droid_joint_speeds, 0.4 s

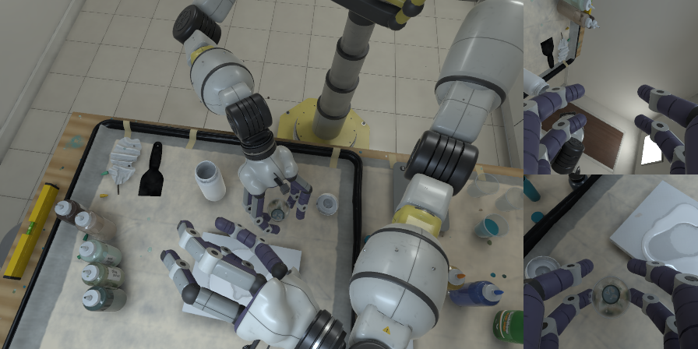R joints 62 3 -61 82 -122 79 -92, 751 210 83, 19 48 -86, 93 -36 0, 57, tips 29 -41 235, 29 41 234, -29 40 235, -29 -40 234. L joints 73 11 -5 35 -88 98 -45, 968 168 402, 1 -99 -15, 47 -13 87, 90, tips 29 58 235, 29 -57 234, -29 -58 235, -29 57 234. Torso joints 610. Camera 984 334 991, -30 -25 -92, -62 78 -1

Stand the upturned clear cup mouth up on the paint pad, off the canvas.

[0.03, -0.01, 0.05, 0.02, 0.01, 0.07, 0.01, 0.51, 0.000, -0.030, 0.000, 0.000, 0.030, 0.000, 0.000, 0.063, 0.006, 0.000, -0.065, 0.006, 0.00, 0.00, 0.00, 0.00, 0.00, 0.00, 0.00, 0.55, 0.000, 0.000, 0.000, 0.000, 0.000, 0.000, 0.000, 0.000, 0.000, 0.000, 0.000, 0.000, 0.001]
